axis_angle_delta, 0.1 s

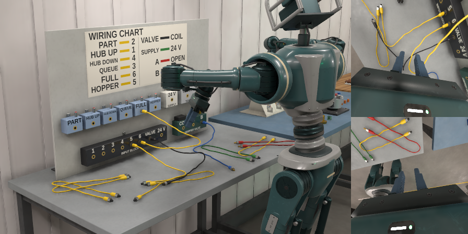R 300 -308 275, -26 0 -96, 1 -100 0, 27. L 413 212 186, 27 36 -89, 81 -59 1, 27. Base. Camera -848 1623 723, 66 -70 -26, -73 -68 -1

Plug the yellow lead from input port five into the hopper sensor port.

right position: 0.0 0.0 0.0; rotation: -0.72 -0.69 0.04 0.1
left position: -5.4 4.0 -0.1; rotation: -0.04 0.07 1.00 19.6
base: 0.0 0.0 0.0
